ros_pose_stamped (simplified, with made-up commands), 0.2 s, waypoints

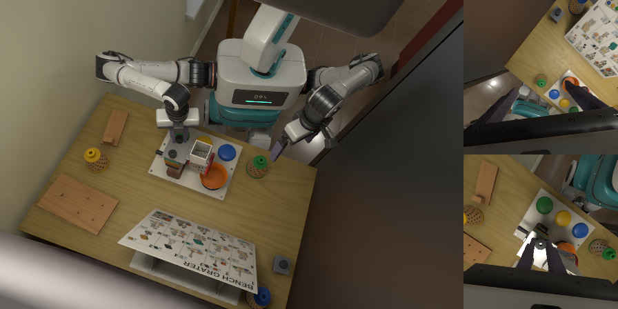R 306 -293 206, 0 0 -100, -9 100 0, 27. L 400 61 359, 0 0 -100, 50 -87 0, 128. Base. Camera 790 -243 1171, -40 13 -91, 2 99 13
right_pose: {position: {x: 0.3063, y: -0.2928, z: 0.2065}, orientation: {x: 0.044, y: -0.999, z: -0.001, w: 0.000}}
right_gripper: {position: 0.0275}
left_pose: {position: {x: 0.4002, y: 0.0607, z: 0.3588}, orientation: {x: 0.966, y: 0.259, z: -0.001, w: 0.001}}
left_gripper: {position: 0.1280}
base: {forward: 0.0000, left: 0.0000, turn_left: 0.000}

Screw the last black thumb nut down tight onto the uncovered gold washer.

right_pose: {position: {x: 0.3075, y: -0.2944, z: 0.2065}, orientation: {x: -0.035, y: -0.999, z: 0.002, w: -0.003}}
right_gripper: {position: 0.0203}
left_pose: {position: {x: 0.4003, y: 0.0603, z: 0.3588}, orientation: {x: 0.966, y: 0.259, z: -0.001, w: 0.001}}
base: {forward: -0.0003, left: 0.0000, turn_left: 0.000}
